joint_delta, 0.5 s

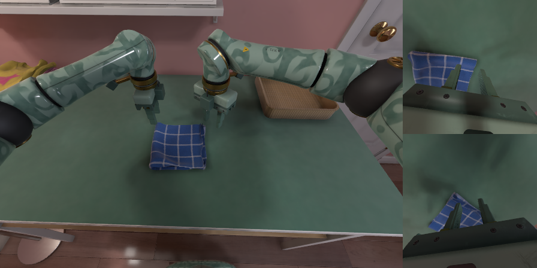R joints 99 14 -91 81 -126 107 71, 539 -36 73, -2 0 -100, -62 -78 1, 38. L joints 86 27 -72 83 118 -124 4, 567 153 66, -1 1 -100, 100 -3 -1, 41. Torso joints 251. Base. Head 0 52. Camera 179 0 458, 62 0 -78, 0 -100 0

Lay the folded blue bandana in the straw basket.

R479460520435473519685500 L497499497495499505511500
